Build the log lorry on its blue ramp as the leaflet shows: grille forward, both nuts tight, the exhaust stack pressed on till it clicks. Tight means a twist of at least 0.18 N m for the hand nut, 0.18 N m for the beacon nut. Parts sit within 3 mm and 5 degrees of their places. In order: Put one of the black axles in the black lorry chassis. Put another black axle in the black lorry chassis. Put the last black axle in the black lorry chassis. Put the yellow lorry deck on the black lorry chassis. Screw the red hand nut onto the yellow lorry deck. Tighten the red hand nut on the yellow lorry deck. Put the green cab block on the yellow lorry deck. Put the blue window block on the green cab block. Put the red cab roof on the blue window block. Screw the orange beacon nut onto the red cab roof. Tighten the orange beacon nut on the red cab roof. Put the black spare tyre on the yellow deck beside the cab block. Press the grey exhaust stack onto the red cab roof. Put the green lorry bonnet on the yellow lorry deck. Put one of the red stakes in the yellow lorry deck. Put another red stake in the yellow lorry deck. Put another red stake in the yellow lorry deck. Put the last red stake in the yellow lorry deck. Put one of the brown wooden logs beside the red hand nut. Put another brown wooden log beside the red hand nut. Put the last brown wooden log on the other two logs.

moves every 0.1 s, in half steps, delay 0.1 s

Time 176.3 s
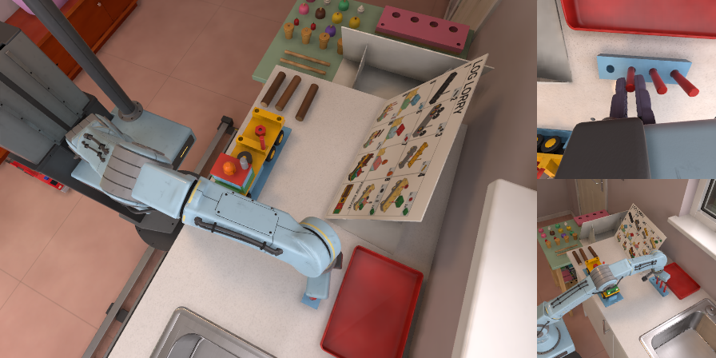C568 R524678267524597495482499402010e437615300

R484434524
R471426548
R455436575e446422537
R445458591e437420541
R441466599
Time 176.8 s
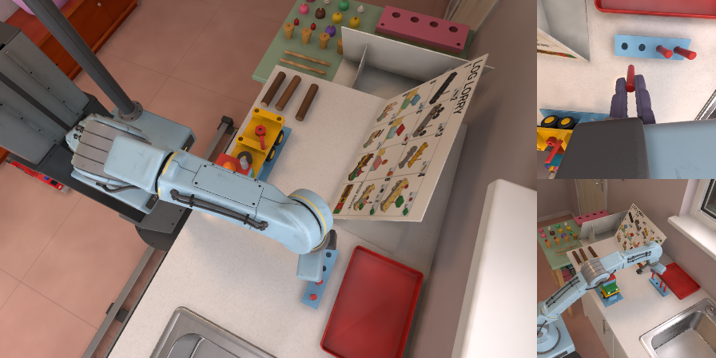C568 R518662277525597495482499402010e429602307

R441464601
R441466599
R441466597
R439466599
R441466597
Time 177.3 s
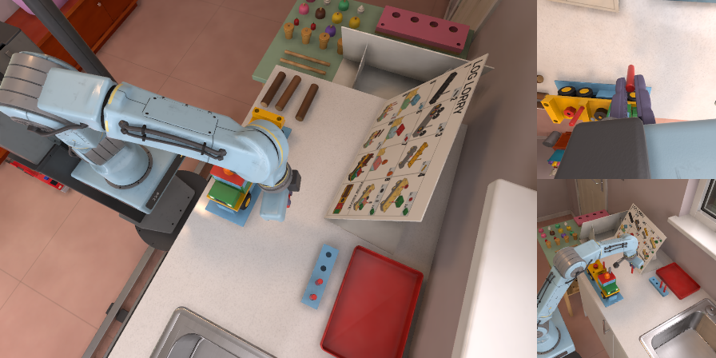C568 R502653303525597495482499402010e411584322

R441466597
R443466597
R441466599
R441470597
R443490593
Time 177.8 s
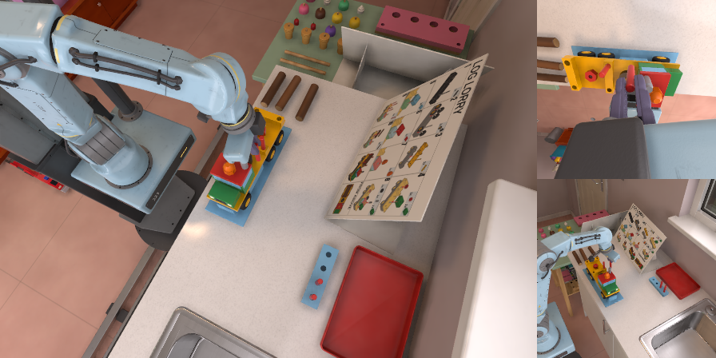C568 R485643330525597495482500402010e394573341

R449516587
R467542558
R484556526
R496548508
R498526502
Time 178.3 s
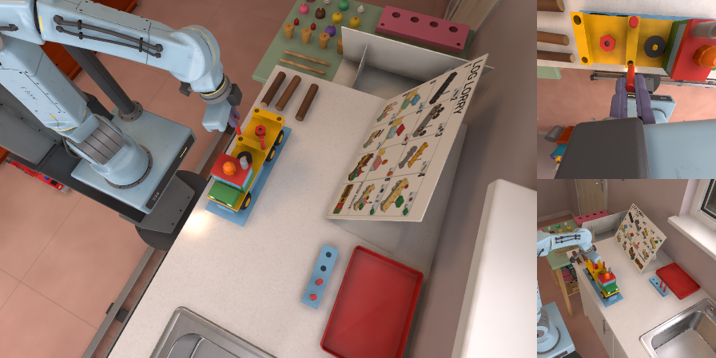C568 R474650348525597495482500402010e385571350

R498510500
hold
hold
hold
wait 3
R502510500
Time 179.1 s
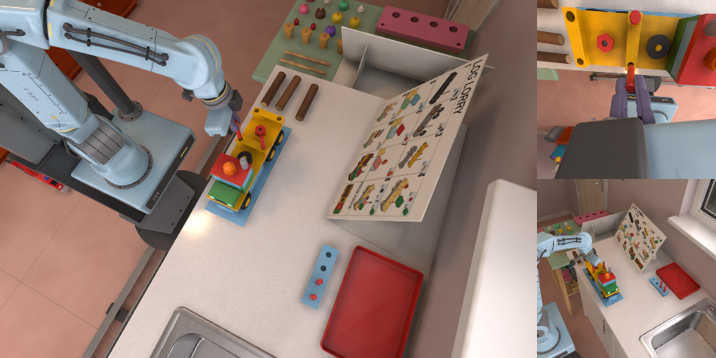C568 R474653349525597496482500402010e386571349

R502520500
R500526500
R498524502
R500524500
R500520500
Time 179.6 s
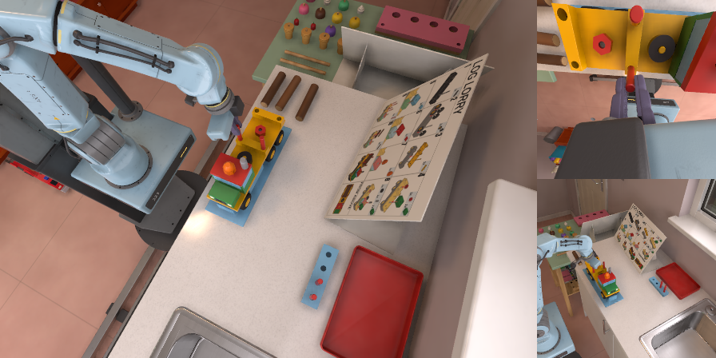C568 R474659349525597496482500402010e389572348

R500512500
hold
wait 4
R500502502502500502510
R502502502502500502506
R502502500500500500500
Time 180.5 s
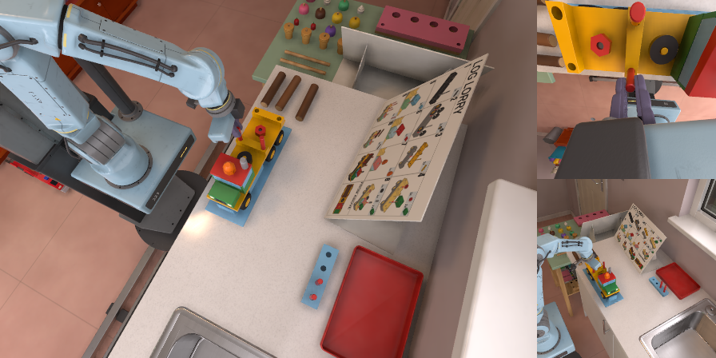C568 R474661349524597496482500402011e390572347

hold
hold
hold
R494476502
R492446502
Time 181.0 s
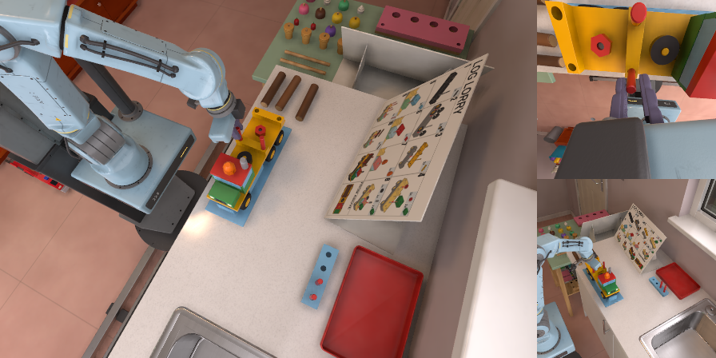C568 R474661349524597496482500402016e390572347

R494414500
R504400490
R523426458
R543468419
R557508397
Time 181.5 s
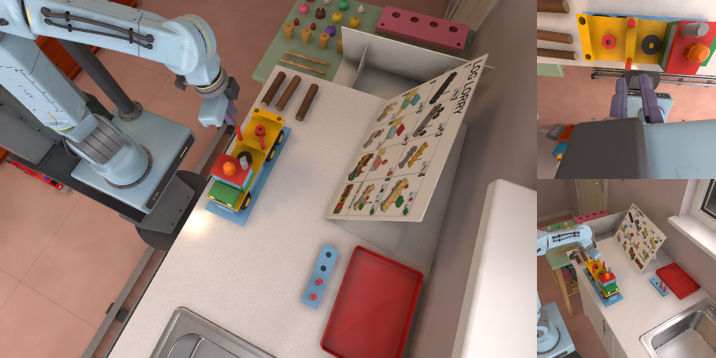C568 R475641346525597496482500402016e383571350

R557530393
R557538395e563524425
R555538393
R557538389
R557538395
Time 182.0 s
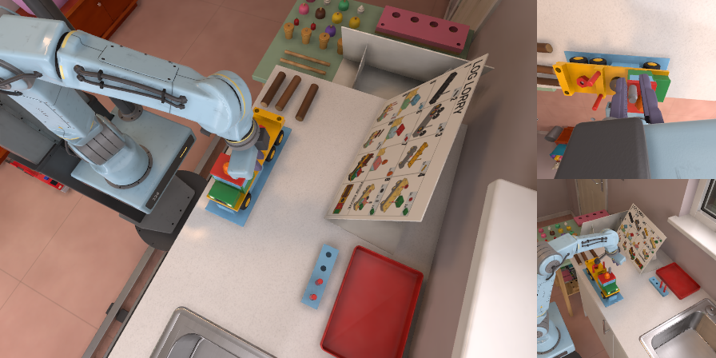C568 R490647317524597496482500402016e400577332

R557540393
R557540391
R555538395
R557538395500500498504
R557538393
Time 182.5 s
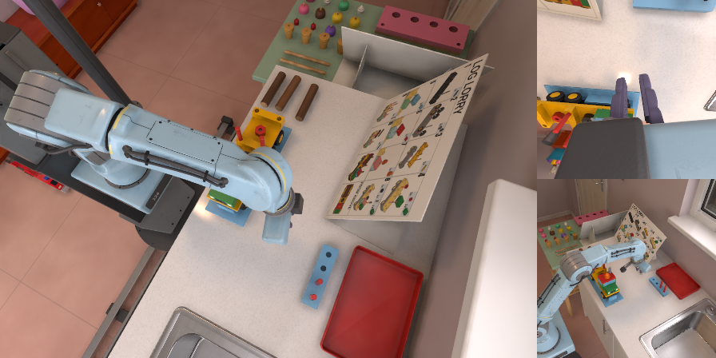C568 R505658288524597496482500402016e417590313

R555538395
R549534407
R541528427
R525520458
R512516484
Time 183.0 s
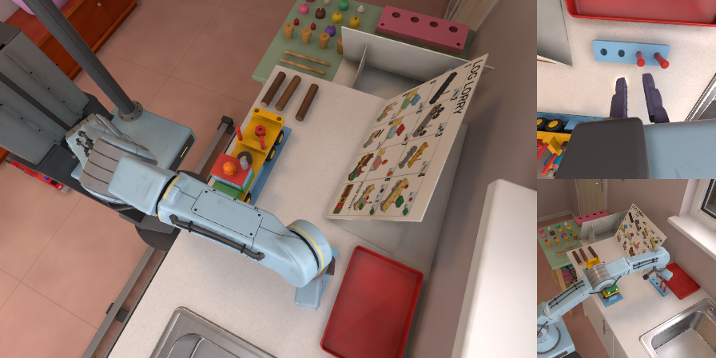C568 R519667262524597496482500402020e433612299

R502508496
hold
hold
hold
hold
R500514502
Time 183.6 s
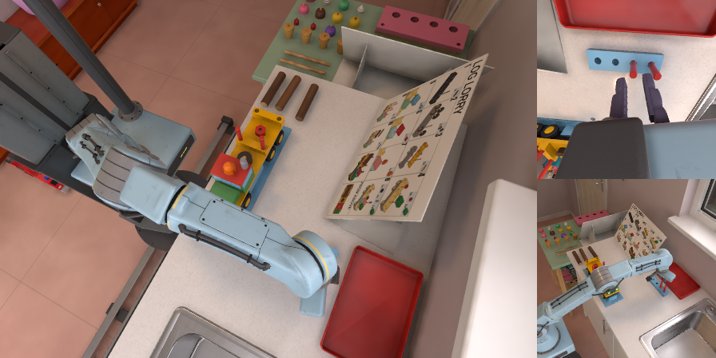C568 R520669260524597496482500402020e435615298

R500528502
R500536500
R500536500
R500526498
R500514494
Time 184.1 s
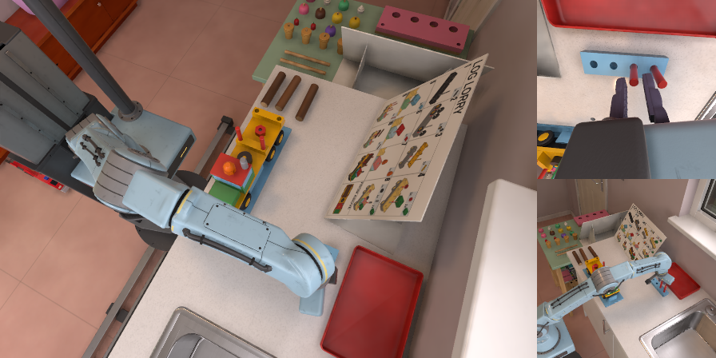C568 R520676260524597496482500402020e435616297

hold
R500502498
R500500500498500500479
hold
R500500502500500500500
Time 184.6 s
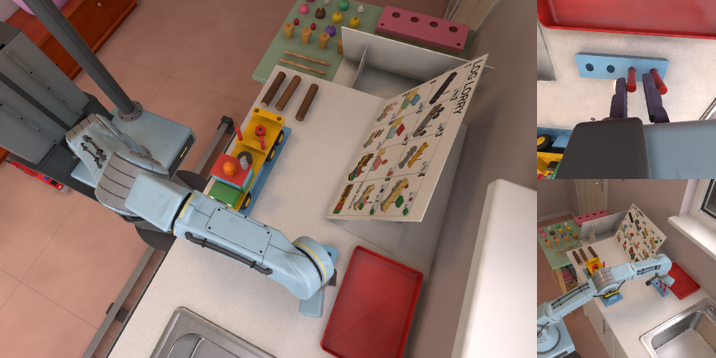C568 R520678259524597495482499402020e435617297

hold
R500500500
hold
hold
hold
R500476500
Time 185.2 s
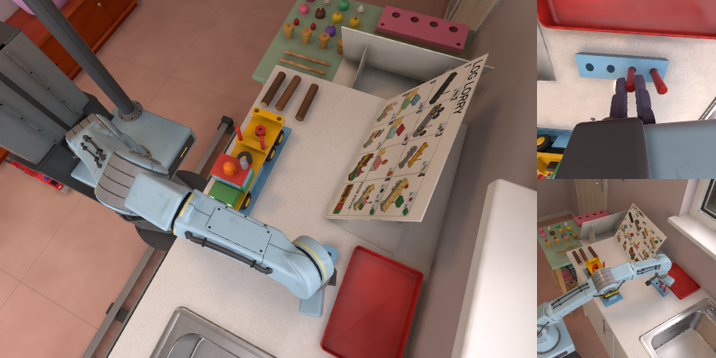C568 R520678259524597495482499402010e435616297

R498452506
R494436532
R489434562
R483448594e465432542
R479468610
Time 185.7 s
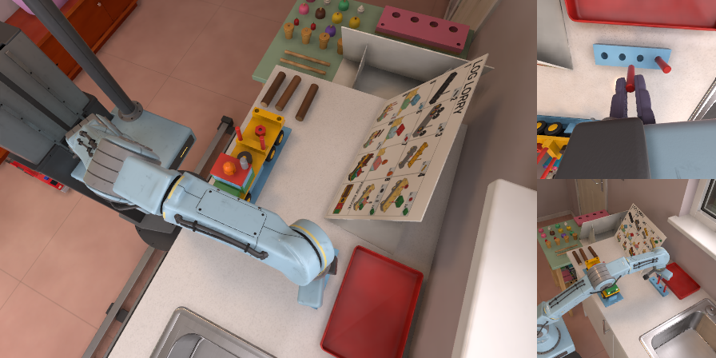C568 R519666266524597495482499402010e432609302

R477480616
R477480616
R478478618
R478478618
R478478618
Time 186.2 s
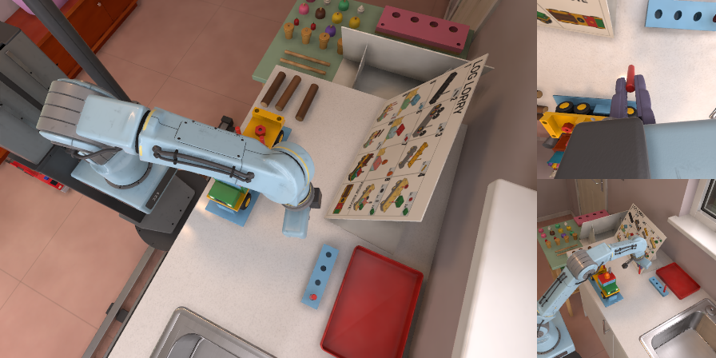C568 R513659297525597495482500402010e422592317

R477478616
R478478618
R479480616
R479480614
R477480614
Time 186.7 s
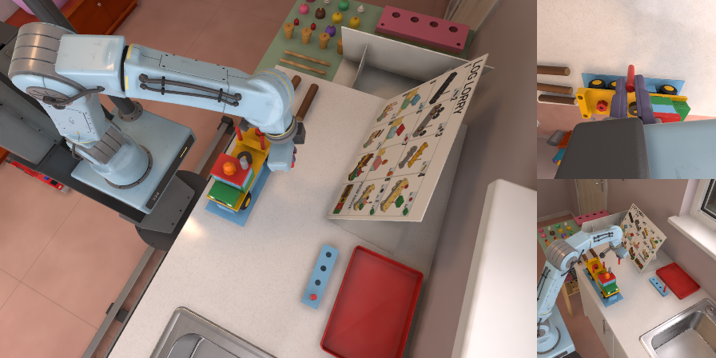C568 R507653330525597495482500402010e415582333

R477478616
R479482612
R483502588
R489520560
R496526532
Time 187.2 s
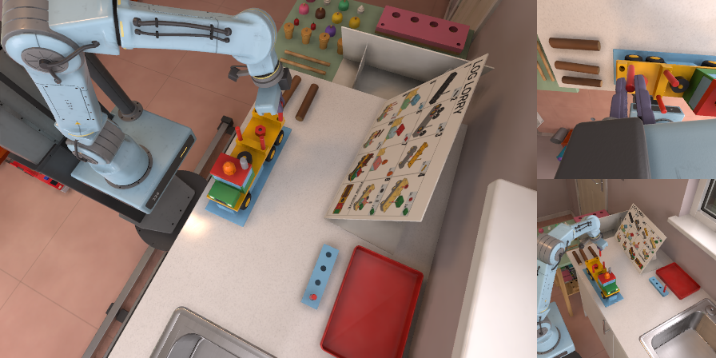C568 R501649359525597495482500402010e411579345

R498520510
R500510500502500500500
hold
hold
hold
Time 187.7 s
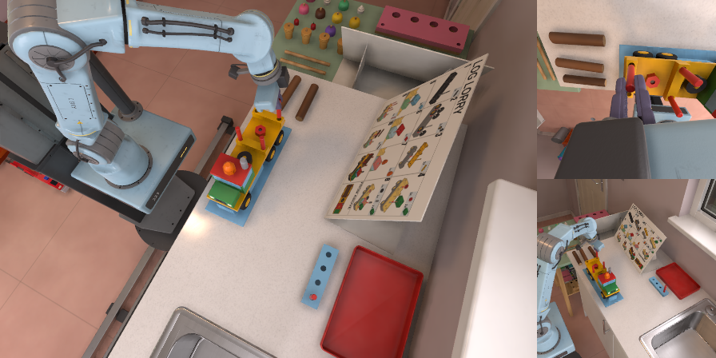C568 R500653363525597496482501402010e412579346

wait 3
R498510500
R498520500
R500526500
R500524500
R500524500
